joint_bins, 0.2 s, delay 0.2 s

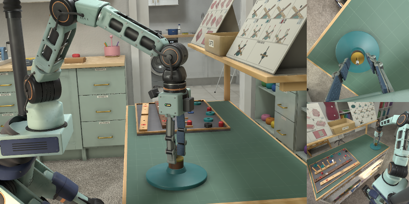R joints 56 37 27 86 -18 61 7, 467 -336 823, 0 0 -100, 53 85 0, 56. Torso joints 201. Base. Camera 336 -1324 1204, 7 97 -22, 100 -8 -4

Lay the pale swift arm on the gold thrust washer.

128 121 128 132 131 130 132 108 128 128 128 128
